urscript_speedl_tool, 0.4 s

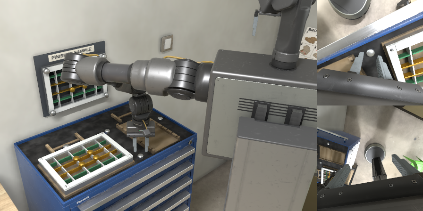R 436 353 1214, 0 100 0, 96 0 -26, 110. L -53 807 1079, 0 100 0, -100 0 -7, 34. Base. Camera 850, 1 49 87, 100 -3 0

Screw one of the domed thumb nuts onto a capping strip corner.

speedl(in_tool([0.000, 0.000, 0.000, 0.00, 0.00, 0.00]), a=5) # right
rq_move(0) # right
speedl(in_tool([-0.001, 0.000, 0.006, 0.00, 0.00, 0.00]), a=5) # left
rq_move(175) # left
set_base([0.000, 0.000, 0.000])
